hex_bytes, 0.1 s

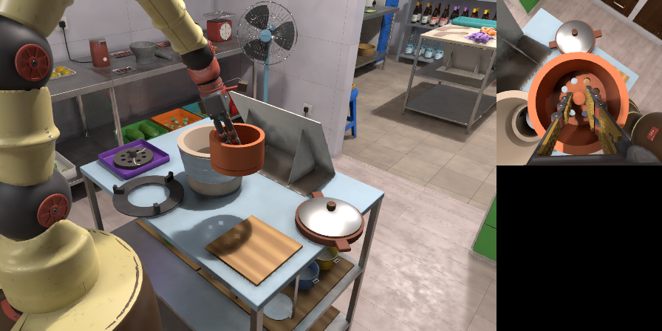R -27 511 932, 34 94 -3, -7 -1 -100, 27. Base. Camera 1569, 1 52 85, 100 -1 0

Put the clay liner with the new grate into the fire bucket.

7966E27BC8367FC793FFF800800800
